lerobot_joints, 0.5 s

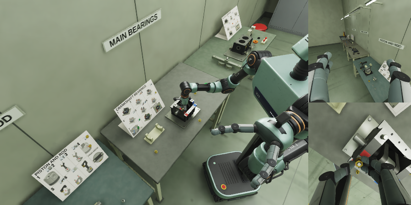R joints 9 19 96 19 -105 99, 460 -341 170, 0 0 -100, -11 -99 0, 13, tips 0 -20 146, 12 11 147, -12 9 147. L joints 77 16 118 1 -115 90, 556 349 878, 95 25 -17, 25 -97 -6, 126, tips 0 75 145, 12 -74 147, -12 -74 147. Torso joints 919. Base. Camera 755 507 1315, -5 -64 -77, -99 16 -7
{"right_j1.pos": 8.6, "right_j2.pos": 18.9, "right_j3.pos": 96.4, "right_j4.pos": 19.3, "right_j5.pos": -104.7, "right_j6.pos": 98.5, "right_grip.pos": 10, "right_thumb_x.pos": 0.0, "right_thumb_y.pos": -19.9, "right_thumb_z.pos": 145.6, "right_index_x.pos": 11.5, "right_index_y.pos": 11.3, "right_index_z.pos": 147.0, "right_middle_x.pos": -11.5, "right_middle_y.pos": 9.3, "right_middle_z.pos": 146.9, "left_j1.pos": 76.8, "left_j2.pos": 15.5, "left_j3.pos": 118.3, "left_j4.pos": 0.8, "left_j5.pos": -114.9, "left_j6.pos": 90.5, "left_grip.pos": 100, "left_thumb_x.pos": 0.0, "left_thumb_y.pos": 75.1, "left_thumb_z.pos": 145.4, "left_index_x.pos": 11.5, "left_index_y.pos": -74.1, "left_index_z.pos": 146.5, "left_middle_x.pos": -11.5, "left_middle_y.pos": -74.1, "left_middle_z.pos": 146.5, "t1.pos": 919.0, "forward.pos": 0.0, "left.pos": 0.0, "turn_left.pos": 0.0}

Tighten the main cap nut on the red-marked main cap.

{"right_j1.pos": 8.4, "right_j2.pos": 18.9, "right_j3.pos": 96.5, "right_j4.pos": 19.4, "right_j5.pos": -104.4, "right_j6.pos": 106.7, "right_grip.pos": 0, "right_thumb_x.pos": 0.0, "right_thumb_y.pos": 9.3, "right_thumb_z.pos": 130.7, "right_index_x.pos": 11.5, "right_index_y.pos": -13.4, "right_index_z.pos": 134.5, "right_middle_x.pos": -11.5, "right_middle_y.pos": -13.6, "right_middle_z.pos": 134.8, "left_j1.pos": 76.7, "left_j2.pos": 15.7, "left_j3.pos": 118.3, "left_j4.pos": 1.0, "left_j5.pos": -114.9, "left_j6.pos": 90.6, "left_grip.pos": 100, "left_thumb_x.pos": 0.0, "left_thumb_y.pos": 75.2, "left_thumb_z.pos": 145.4, "left_index_x.pos": 11.5, "left_index_y.pos": -74.1, "left_index_z.pos": 146.5, "left_middle_x.pos": -11.5, "left_middle_y.pos": -74.1, "left_middle_z.pos": 146.5, "t1.pos": 919.0, "forward.pos": 0.0, "left.pos": 0.0, "turn_left.pos": 0.0}
